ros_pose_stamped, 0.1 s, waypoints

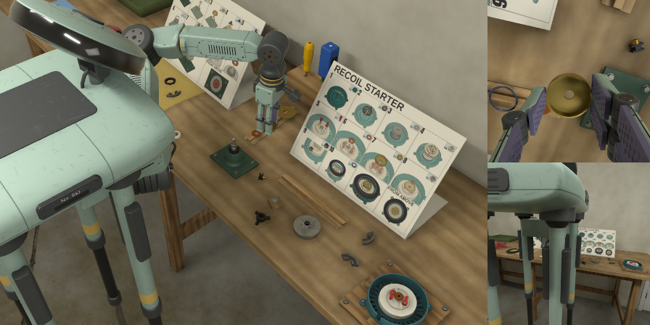R 628 -2 121, 0 1 -100, -95 -32 0, 43. Base. Camera -199 -854 1163, 46 53 -71, 76 -65 0
pose: {position: {x: 0.6282, y: -0.0024, z: 0.1207}, orientation: {x: -0.811, y: 0.585, z: 0.002, w: 0.002}}
gripper: {position: 0.0426}
base: {forward: 0.0000, left: 0.0000, turn_left: 0.000}

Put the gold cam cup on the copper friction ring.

pose: {position: {x: 0.6019, y: -0.0545, z: 0.1208}, orientation: {x: -0.811, y: 0.585, z: 0.001, w: -0.001}}
gripper: {position: 0.0389}
base: {forward: 0.0003, left: -0.0005, turn_left: 0.000}
